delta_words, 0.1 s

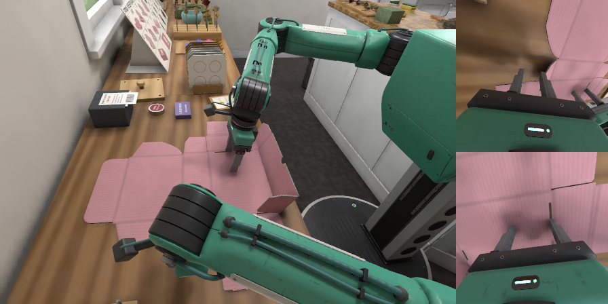R 35 493 524, -18 98 -3, -15 0 99, 75. L -45 460 235, -4 94 34, -12 -34 93, 34. Base. Camera 1310, 3 67 74, 100 -5 0

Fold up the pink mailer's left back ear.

R right 2 down 13 away 1 tipright 1 open 1 L left 3 up 7 away 24 tipaway 11 tipleft 1 open 1 B500500500
